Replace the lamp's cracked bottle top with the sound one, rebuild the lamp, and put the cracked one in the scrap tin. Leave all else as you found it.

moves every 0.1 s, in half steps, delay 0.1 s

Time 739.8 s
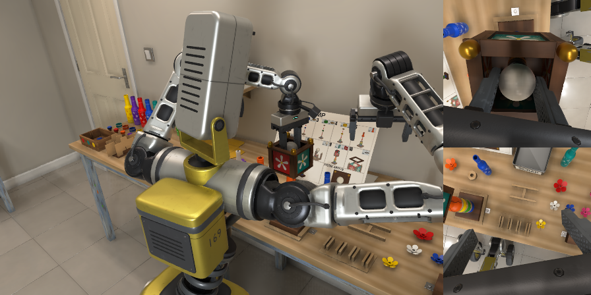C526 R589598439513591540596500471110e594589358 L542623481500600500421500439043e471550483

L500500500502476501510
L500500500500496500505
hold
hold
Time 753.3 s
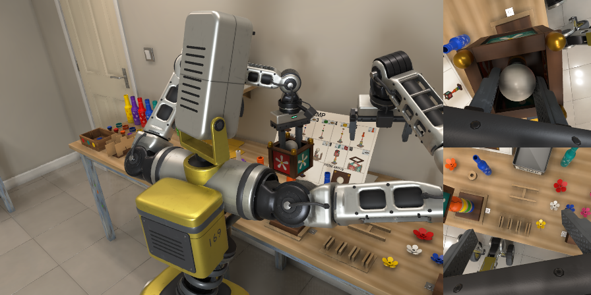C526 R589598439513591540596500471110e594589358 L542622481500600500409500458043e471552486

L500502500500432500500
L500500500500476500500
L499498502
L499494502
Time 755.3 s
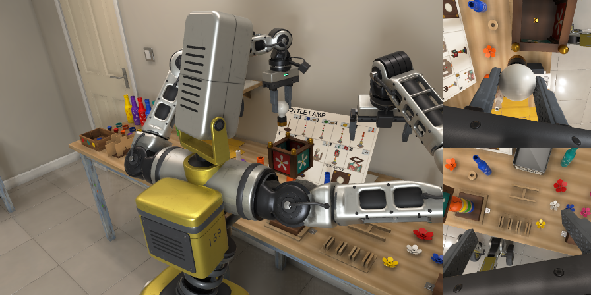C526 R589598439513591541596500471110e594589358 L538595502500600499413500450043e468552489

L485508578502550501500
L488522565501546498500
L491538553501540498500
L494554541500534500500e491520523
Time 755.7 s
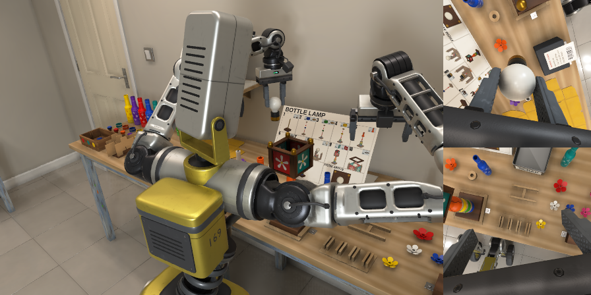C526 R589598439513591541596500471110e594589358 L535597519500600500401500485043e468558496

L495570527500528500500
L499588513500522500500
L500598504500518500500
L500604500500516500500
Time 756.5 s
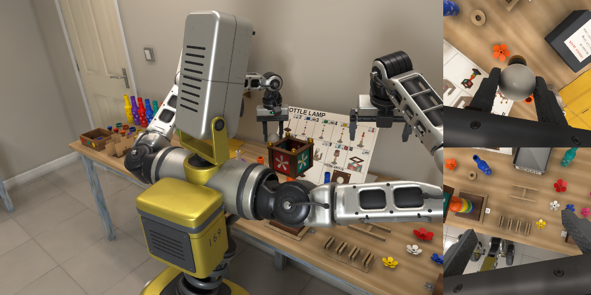C526 R589598439513591541596500471110e594589358 L534636526500600500402500519043e465571508

L498606499500516500500e512540515
L500606500500516500500e516544512
L501602498500514500500e512562519
L500594500500514500500e507566519
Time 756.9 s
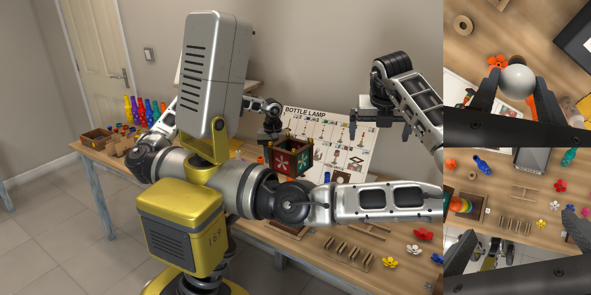C526 R589598439513591541596500471110e594589358 L534662525500600500405500532043e467584513

L499580502500512500500
L500556500
L501534498501502498500
L500520500501502498500
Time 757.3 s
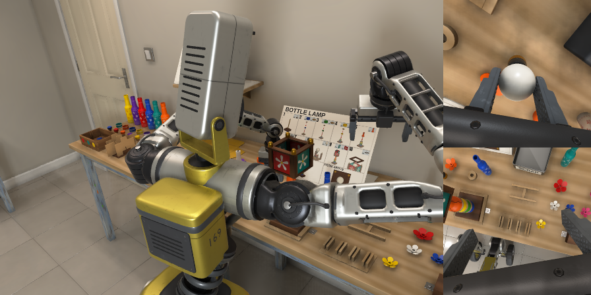C526 R589598439513591540596500471110e594589358 L534677525499600500407500538043e469592514

L499518502
hold
L500502500
hold
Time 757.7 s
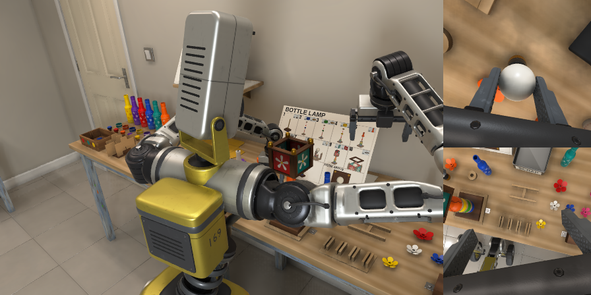C526 R589598439513591541596500471110e594589358 L534681525500600500408500539043e470594515

hold
L500500500500500500519
hold
hold
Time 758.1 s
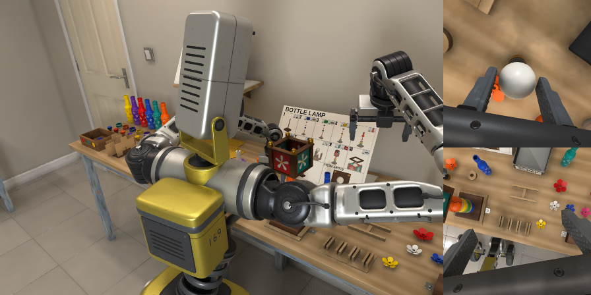C526 R589598439513591541596500471110e594589358 L534681525500600500408500539062e469594515

hold
L500496500
L500474500
L500448500
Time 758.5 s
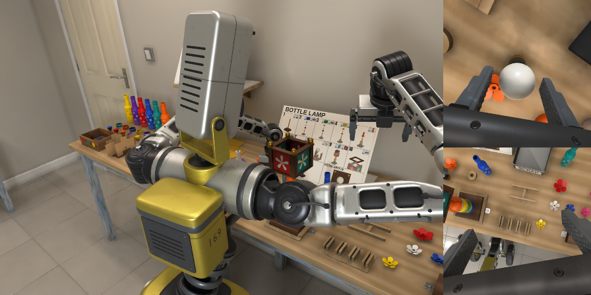C526 R589598439513591540596500471110e594589358 L534678525500600500408500539062e469593515

L500422500500510500500
L500404500500520500500
L500396500500534500500
L500396500499544502540
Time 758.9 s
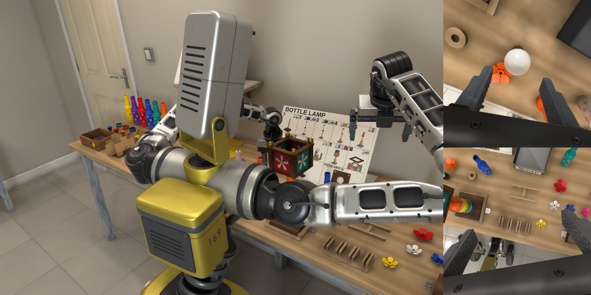C526 R589598439513591541596500471110e594589358 L534662526501600500412500548062e466586514

L500396500499548502540
L500394500500550500527
L500394500500550500500
L500396500500548500500e502464482
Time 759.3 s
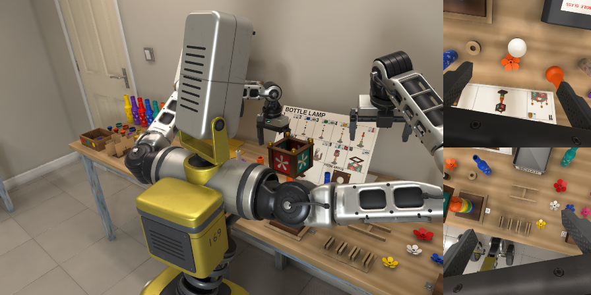C526 R589598439513591541596500471110e594589358 L534638525500600500436500577110e463577512

L501396498500548500500e506464478
L501398498500550500500e511470479
L502408489499550502500e514474478
L504422479500550500500
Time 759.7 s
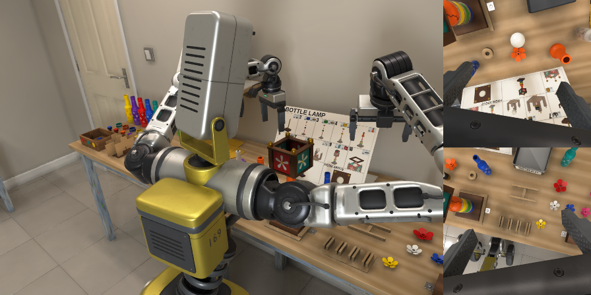C526 R589598439513591540596500471110e594589358 L534616525500600500468500595110e464570508

L508444460500552500500
L510462445500552500500
L515482430500550500500
L517496416500550500500
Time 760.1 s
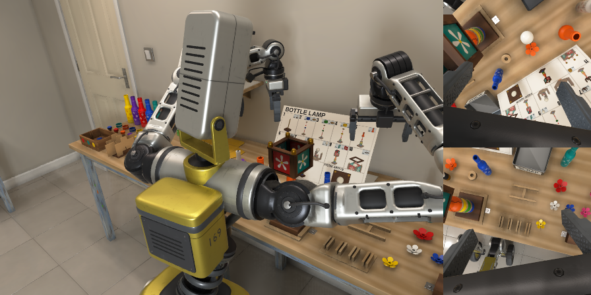C526 R589598439513591540596500471110e594589358 L535604515500600500507500600110e465565504

L518504410500552500500
L517504407500552500500
L517506407500550500500
L517506412500548500500
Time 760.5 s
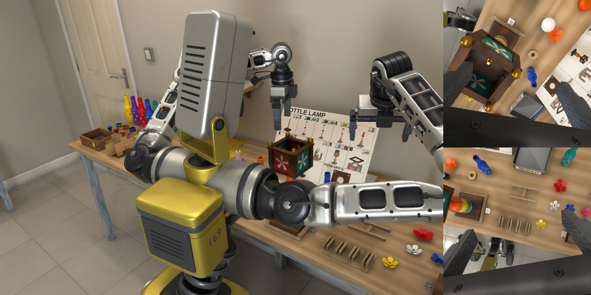C526 R589598439513591540596500471110e594589358 L539605495500600501544499590110e468563501

L514504431497540501500
L509502451497528501500
L504502474500514500500e506494490
hold
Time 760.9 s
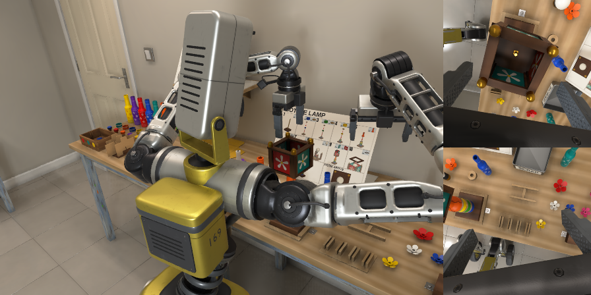C526 R589598439513591540596500471110e594589358 L541606482500600500566500575110e472563498

hold
hold
hold
hold
hold
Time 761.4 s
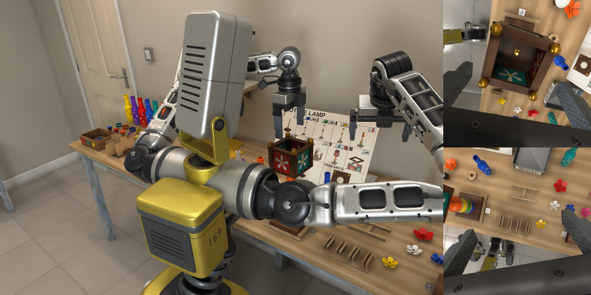C526 R589598439513591541596500471110e594589358 L541606481500600500567500574110e472562497

L502502501
hold
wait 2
L498516499500508500500
L500530500500516500500
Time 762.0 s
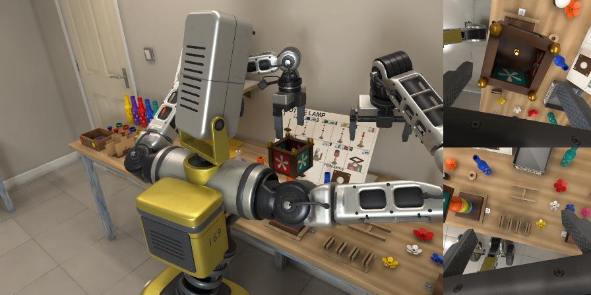C526 R589598439513591541596500471110e594589358 L542606481500600500567500575110e472562497

L502536501500514500500
L500538500
L500538500
L500538500
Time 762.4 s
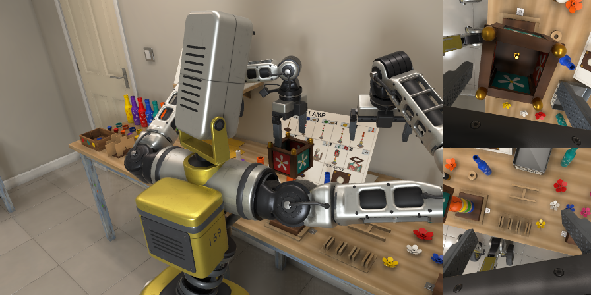C526 R589598439513591541596500471110e594589358 L542614481500600500573500569110e472566500

L500538500
L500532500
L500518500
L500506500498500499490
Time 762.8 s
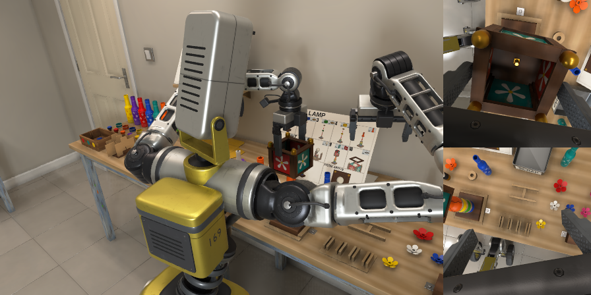C526 R589598439513591541596500471110e594589358 L542621481500600500573500569110e473569502

hold
hold
L500500500500502500495
hold
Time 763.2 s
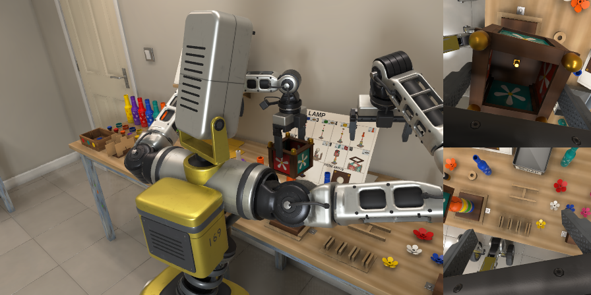C526 R589598439513591541596500471110e594589358 L542622481500600500573500569103e472569503

hold
L500496500
L500482500
L500466500
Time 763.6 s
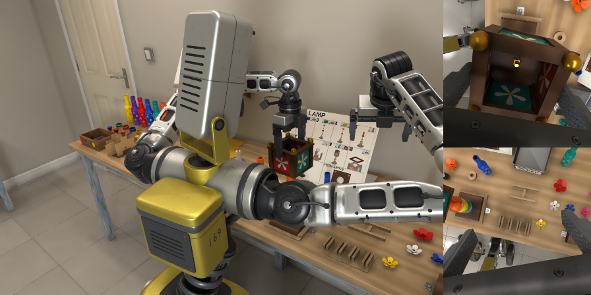C526 R589598439513591540596500471110e594589358 L542622481500600500573500568103e472569503

L498454499
L497458501
L490464513502504501500
L479474527500512500500
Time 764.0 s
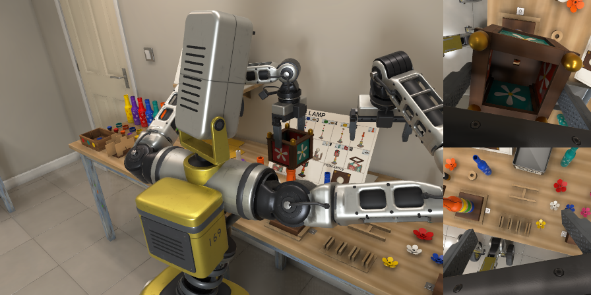C526 R589598439513591541596500471110e594589358 L541613482500600500574500568103e472566501

L458486549500524500500e455500526
L439496568500534500500e436508538
L431500577500538500500e429514543
L430500579499540502500e429518538
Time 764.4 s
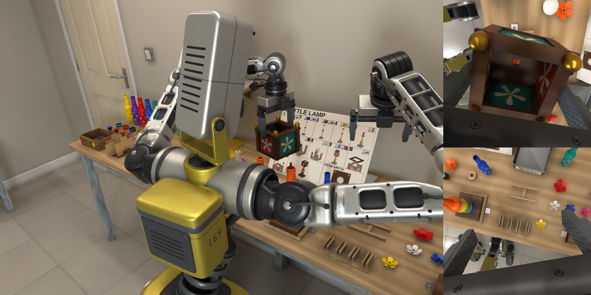C526 R589598439512591541596500471110e594589358 L529611496501600500588499548103e459567509

L430498579499540502500
L429498581500540500500
L430498579500540500500
L430498579502538501500
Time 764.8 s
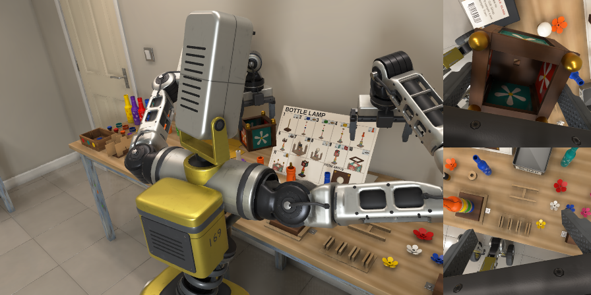C526 R589598439512591541596500471110e594589358 L516611512500600499597500523103e447571514

L430498579502538501500
L430498579500540500500e443518509
L432500580500540500500e445508501
L432500580500540500500e451500496
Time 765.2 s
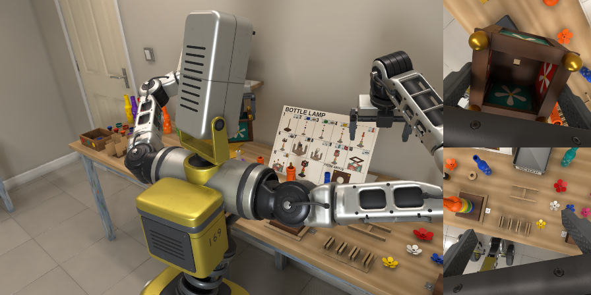C526 R589598439513591541596500471110e594589358 L501611529500600499600500494103e434577518

L431498577500540500500e457506497
L431496577502540501500e465514499
L430498579502540501500e473516502
L433502578500540500500e478514501
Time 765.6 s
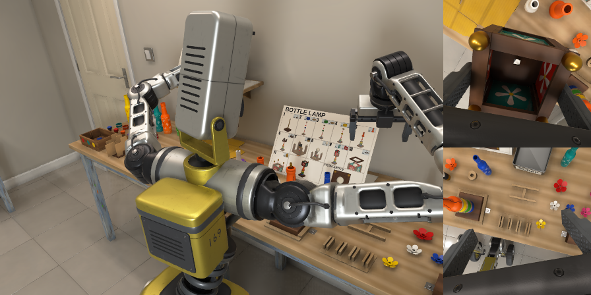C526 R589598439513591541596500471110e594589358 L486611547500600500593500464103e424578518

L439510573500536500500e483514501
L445520562502532501500e488516504
L454534551502528501500e486518503
R497502501500500500460 L465548542500522500500
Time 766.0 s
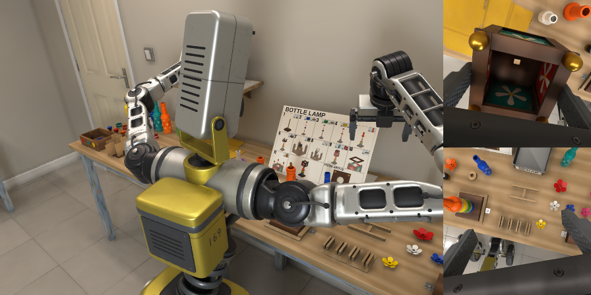C526 R589598439513591541596500471110e594589358 L473614562500600500581500442103e420582518

R484510511500494500460 L475564529500514500500
R468522525500488500460 L484578518502510501500
R450534539500482500484 L492592509
R436544550500478500500 L498600503
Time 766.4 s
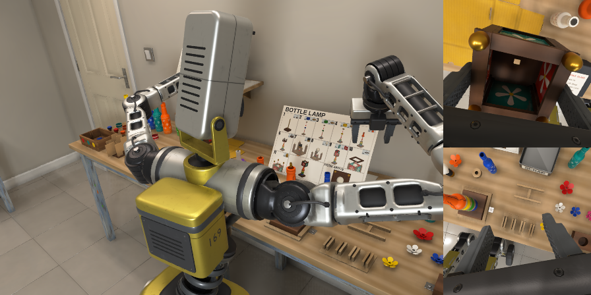C526 R584601443510591541597500477058e595588359 L468630568499600500575501433103e417588519

R429548555500474500500 L501604498
R429548555500474500500e504468540 L501604498
R429546555502474501500e502466546 L501602498
R429546555502474501500e501468555 L500600500
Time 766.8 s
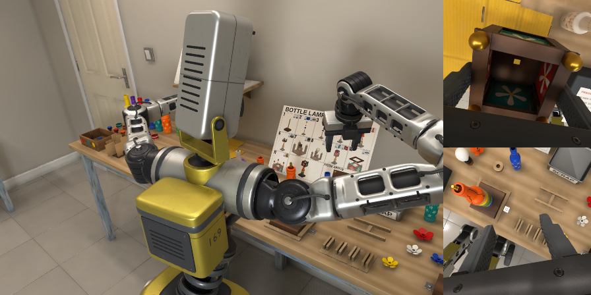C526 R569611455503591542600499495058e596583367 L468653568499600500575501433103e414597520

R429548555499474502500e500466564 L500592500
R430548553499474502500 L500580500
R430546553502474501500 L500554500
R433544550502476501500 L498532499
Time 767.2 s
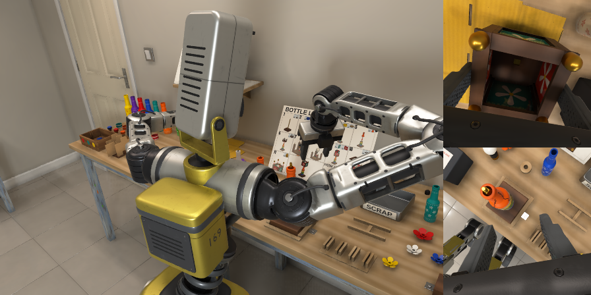C526 R554622467494591541599500515058e596576381 L468673568499600500575500433103e414605521

R447534540502482501500 L500518500
R462524528502486501500e491488544 L500516500
R482512514e494492522 L501508498
R495502504
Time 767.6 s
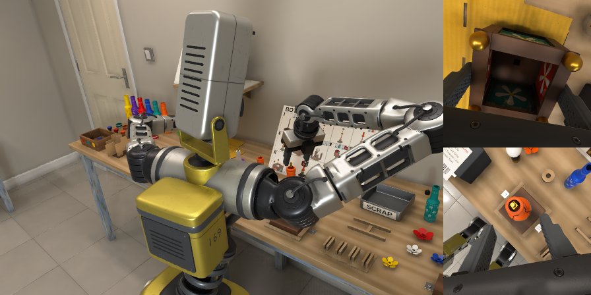C526 R543629475488591540596500528058e595572395 L467677568499600500575501433103e415607521

hold
hold
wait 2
R499518509 L500500500500500500510
R496540518 L500496500
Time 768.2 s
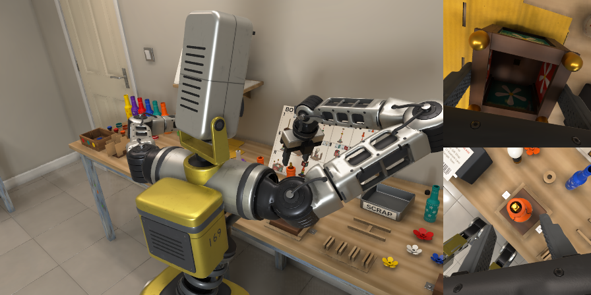C526 R543629475488591541596500527058e594572396 L468677568500600500575500433103e415607521

R492554524 L500478500
R491558525 L500454500e497478501
R492554524 L500428500e493464496
R494546522 L500410500
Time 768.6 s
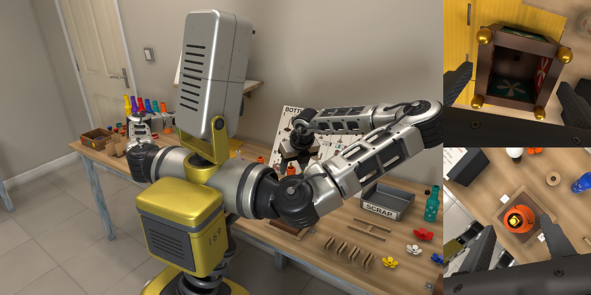C526 R542641480488591540596500527058e594574404 L468670568500600500575500433110e414605521

R496540518 L504406498
R496532514 L513414494502496497500
R497520508 L536444480508488495500
R499506502500500500468 L559474466516480493500
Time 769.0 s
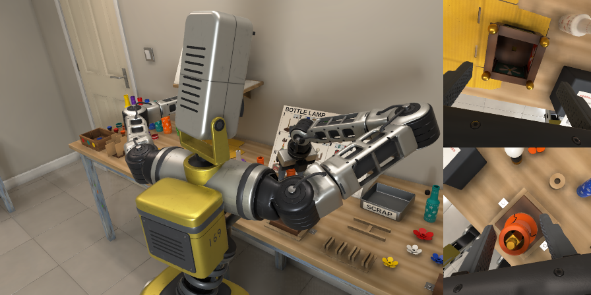C526 R541649484488591540596500527058e594578410 L470651567501600502576500435110e413597520

L578492457520476491500
L584500451521472489460
L586504452521472489460
L586504452521472489469e540486508
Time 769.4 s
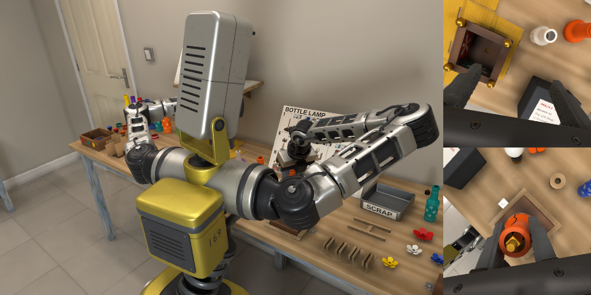C526 R541649484488591540596500527030e594578411 L487649557506598518587503451074e415596521

R500498500500500500494 L586504452522470488500
L584504451522470488500
L578516454518474490500
L570530459514480492500
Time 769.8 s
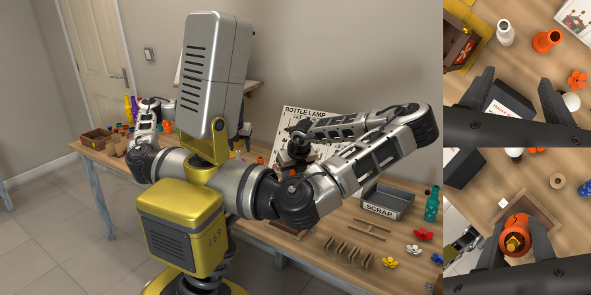C526 R541649484488591540596500527030e594578411 L505651546509593535596502471058e426593522

L556550467510488495500
R500500500 L543566472505494496500
L530562481
L519546488
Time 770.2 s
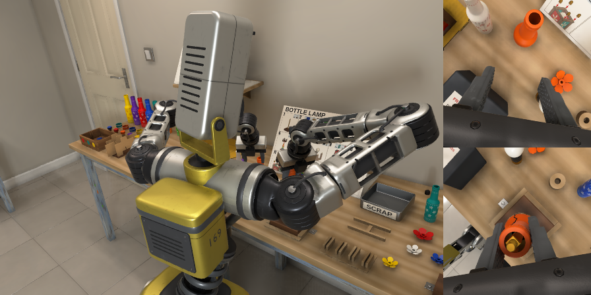C526 R541649484488591540596500527030e594578411 L517664539509591541598500479058e442598523

L509522494
L501508498500500500500
L500500500
hold
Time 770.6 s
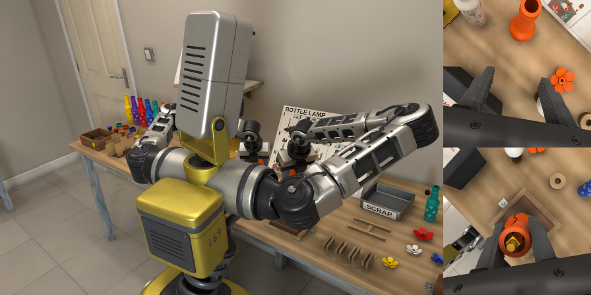C526 R541649484488591540596500527030e594578411 L518667538509591541598500479058e443600523

R500496500 L501500503
R500480500e494484494 L503506518
R500460500 L507514537
R499444502 L511522558
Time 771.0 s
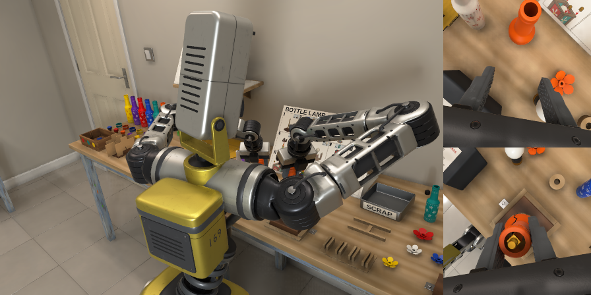C526 R541646484488591541596500527030e594577410 L519668541509591541598500479058e444600523

R502432501 L514528572
R500414500 L514530572
R500398500e488466478 L511528561
R501394498e486464477 L510526549
